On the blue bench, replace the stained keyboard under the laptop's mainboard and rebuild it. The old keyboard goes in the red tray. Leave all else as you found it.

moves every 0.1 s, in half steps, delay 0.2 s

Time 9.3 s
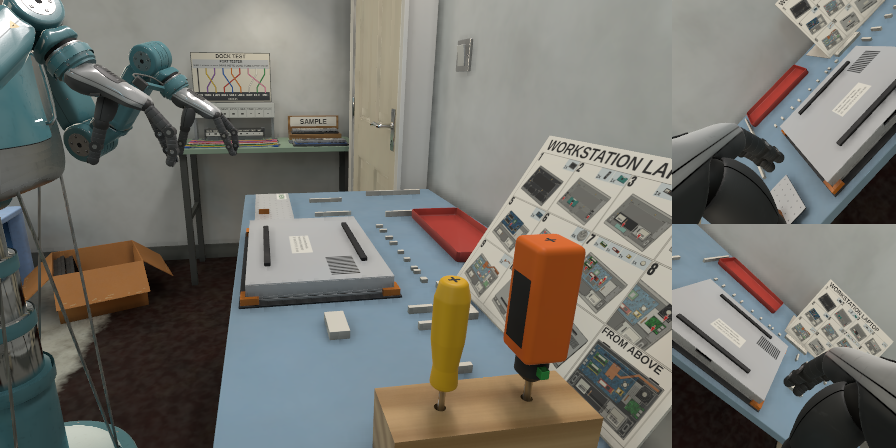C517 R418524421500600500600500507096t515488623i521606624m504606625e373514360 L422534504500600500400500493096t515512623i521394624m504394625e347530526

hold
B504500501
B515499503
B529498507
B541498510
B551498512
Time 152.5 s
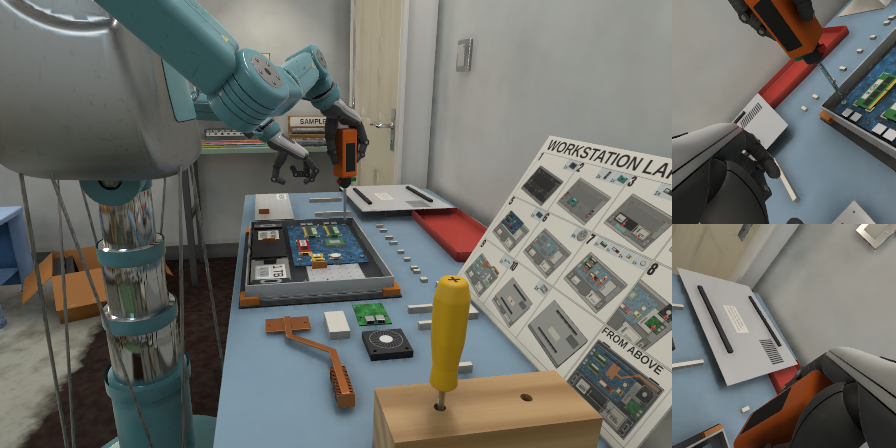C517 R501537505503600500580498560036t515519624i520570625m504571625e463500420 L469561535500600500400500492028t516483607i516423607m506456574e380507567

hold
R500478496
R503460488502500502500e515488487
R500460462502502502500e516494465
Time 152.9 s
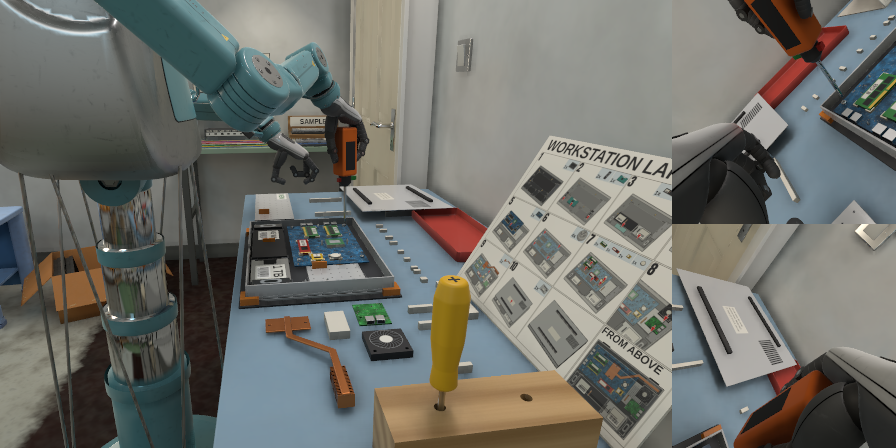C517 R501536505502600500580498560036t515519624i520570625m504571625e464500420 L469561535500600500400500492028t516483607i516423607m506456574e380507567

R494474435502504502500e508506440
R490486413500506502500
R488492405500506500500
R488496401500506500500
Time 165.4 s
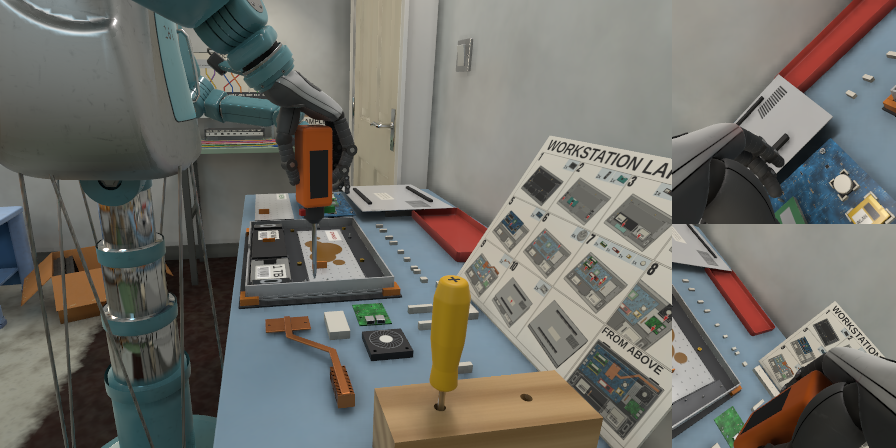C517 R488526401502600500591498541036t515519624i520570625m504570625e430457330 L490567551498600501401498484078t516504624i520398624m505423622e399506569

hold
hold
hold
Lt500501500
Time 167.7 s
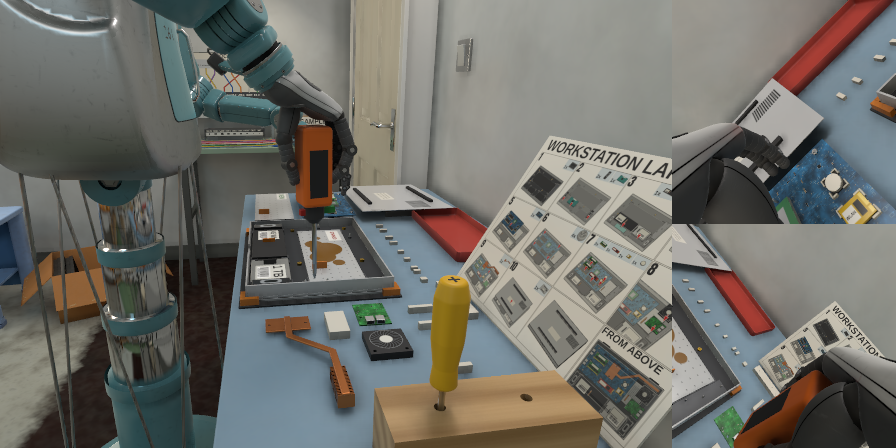C517 R488526401502600500591498541036t515519624i520570625m504570625e430457330 L489567548498600501401498489076t515497625i524407626m507405625e398506569

L474500466500516502500t500486500i500512500m500512500
L472500466500518502500t500489500i500512500m500512500
L472500464500518502500t500491500i500512500m500512500
L474500464500518502500t500491500i500506500m500512500
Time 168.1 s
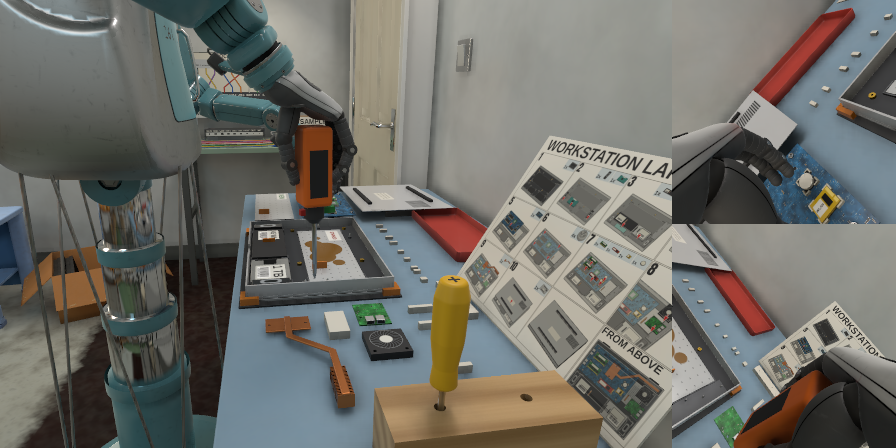C517 R488526401502600500591498541036t515519624i520570625m504570625e430457330 L483567541496600501400496500047t515483625i524422626m507419625e395505570

L474500464500518502500t500497500i500506500m500505500
L474500466500516502500t500496500m500505500
L474500466500516504500t500497499i500503499m500502499
L472500464500518504500t501488497i499506498m500506498
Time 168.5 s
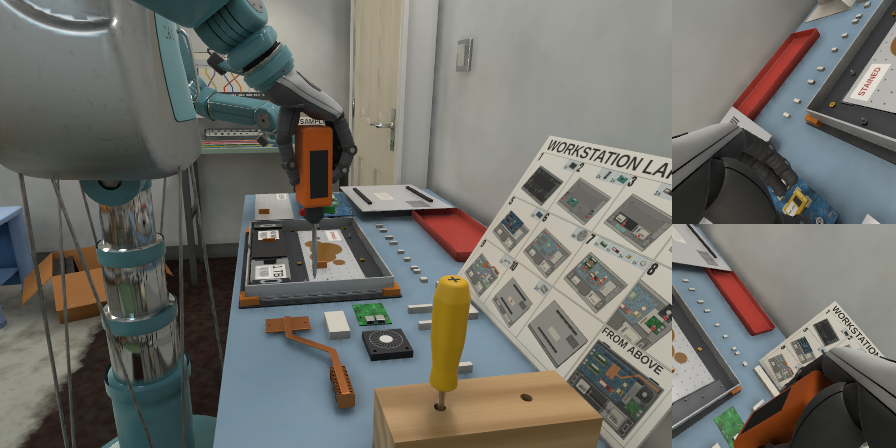C517 R488526401502600500591498541036t515519624i520570625m504570625e430457330 L478567534495600502401495513029t515475625i524432626m506431625e393505571

L474500464500518502500t500497500i500502500m500501500
L474500464500516502500t501493498i500504499m500503499
L474500466500516502500t499505501i500497501m500498501
L472500464500518502500
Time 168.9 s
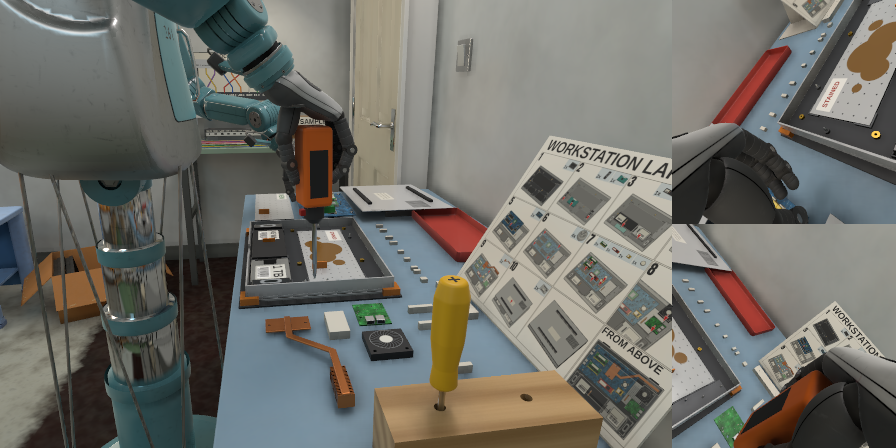C517 R488526401502600500591498541036t515519624i520570625m504570625e430457330 L472567527494600503404493525018t516468623i523436625m507435624e392504571

L472500466500518502500
L474500466500518502500
L474500466500518504500
L474500464500516504500
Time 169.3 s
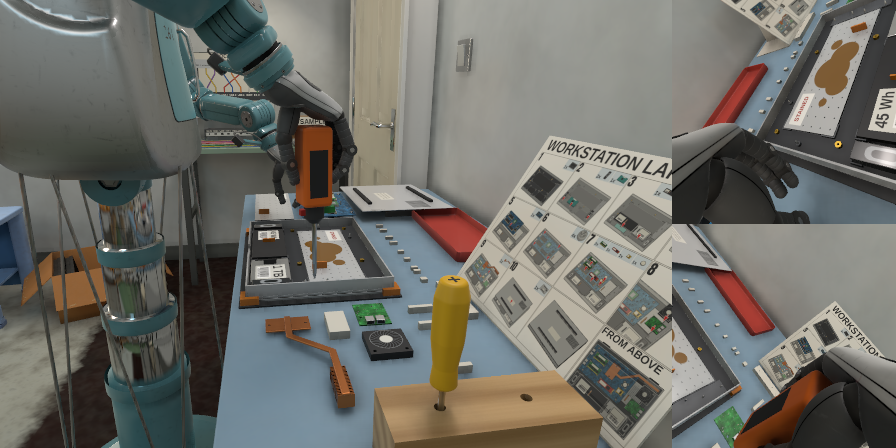C517 R488526401502600500591498541036t515519624i520570625m504570625e430457330 L467567520493600504407492536023t515472624i523434625m507434625e391505571

L476500466500516502500
L478504470500514502500
L485508481500510502500
L493512489
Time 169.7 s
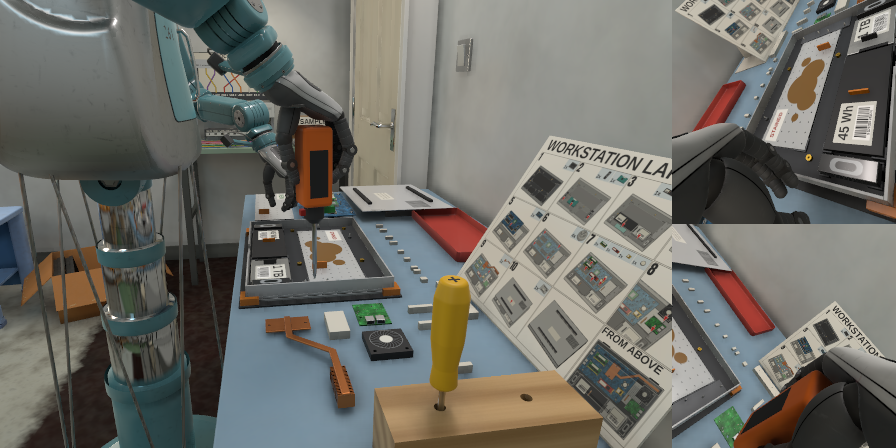C517 R488526401502600500591498541036t515519624i520570625m504570625e430457330 L461567512492600505413490548024t515472624i523434625m507433625e391505570

hold
hold
hold
B500500498
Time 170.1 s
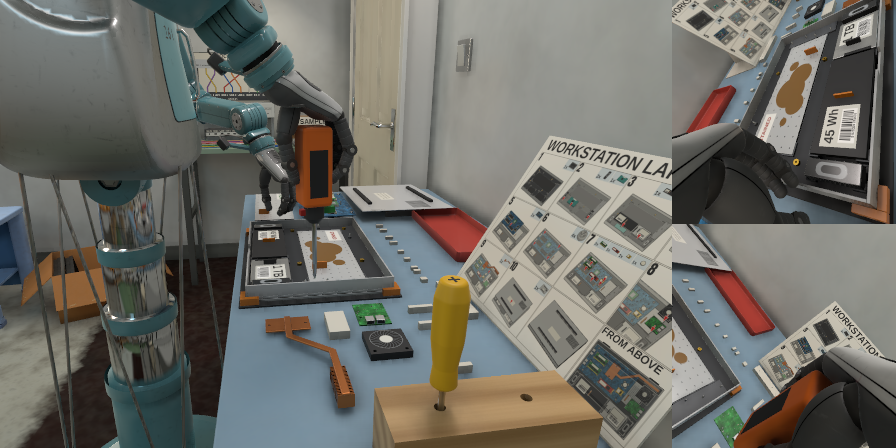C517 R488526401502600500591498541036t515519624i520570625m504570625e430457330 L460569510491599506415490551024t515472624i523434625m507433625e392506569

B501500490
B502501480
B504502469
B505502460
B506502451
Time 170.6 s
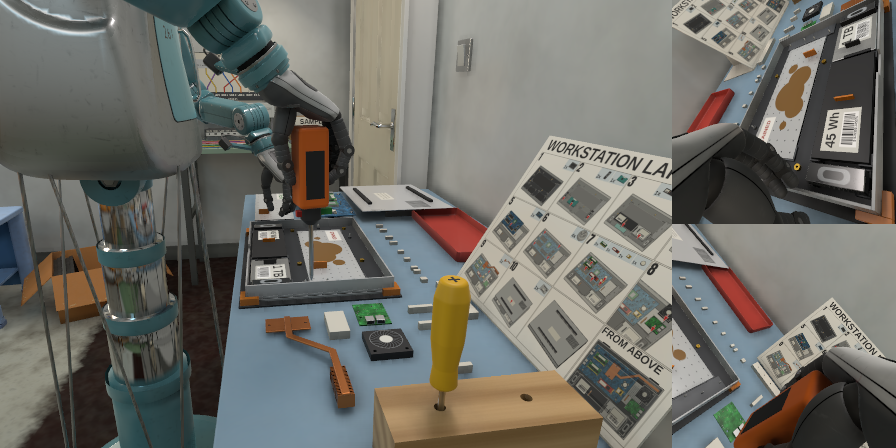C517 R487526398502600500592498538036t515519624i520570625m504570625e427457329 L461569508491599506416490553024t515472624i523434625m507433625e395506570

B506502443
B507502436
L498500500 B508502430
B509503426
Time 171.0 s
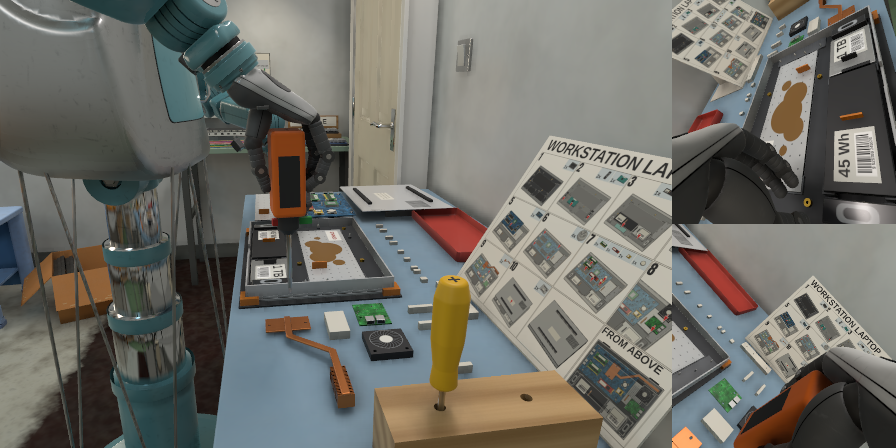C517 R479526387502600500597498525036t515519624i520570625m504570625e409457327 L470569499492599507425489565024t515472624i523434625m507433625e413506569

B509503423
B509503422
B509503422
B508503423
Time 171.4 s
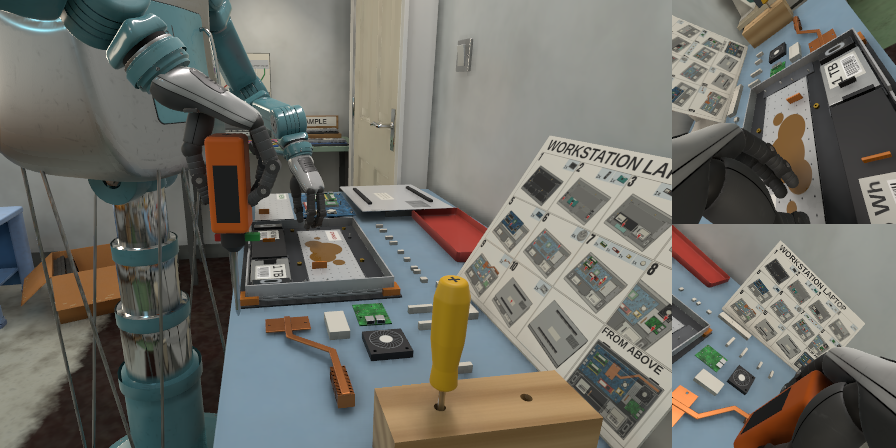C517 R464526371502600500600498502036t515519624i520570625m504571625e383457328 L480569483494599509441489580024t515472624i523434625m507433625e441506564

B508502426
B508502431
B508502436
B507502443
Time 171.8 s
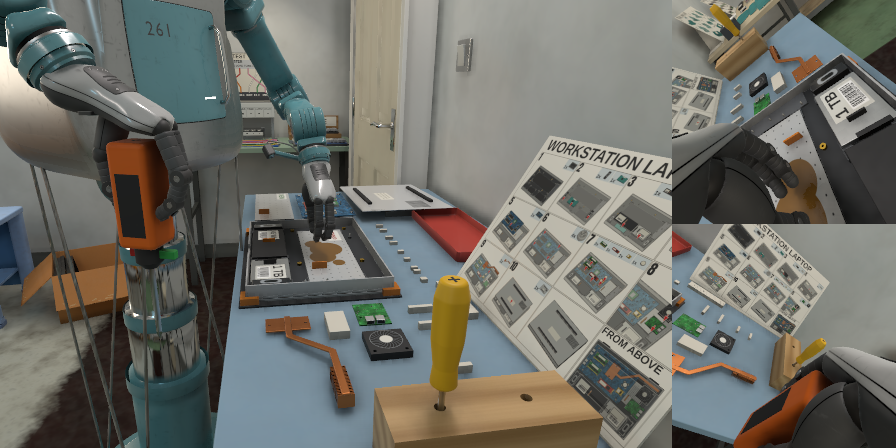C517 R445526359502600499598498479036t515519624i520570625m504570625e356457336 L487569464496599510462489592024t515472624i523434625m507433625e467506552

B505502451
B504502460
B503501470
B502501480
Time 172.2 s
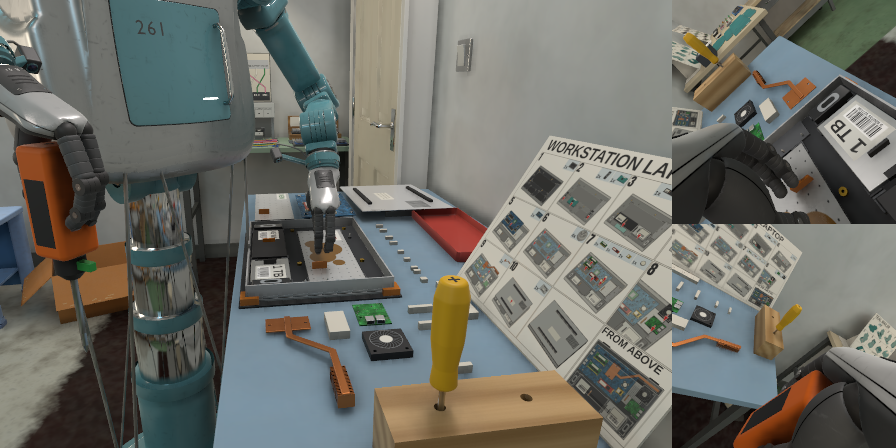C517 R429526352502600499592498462036t515519624i520570625m504570625e337457346 L489569448498599510479489597024t515472624i523434625m507433625e485506538

B501501490
hold
hold
hold
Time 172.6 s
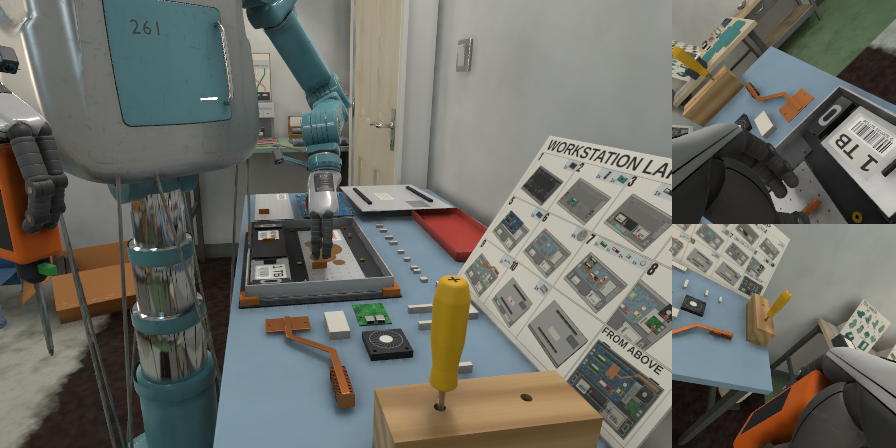C517 R422526351501600499590498456036t515519624i520570625m504570625e330457351 L488569442499599511485489598024t515472624i523434625m507433625e491506533

hold
L498518500
L498534502500498500500
L498536502
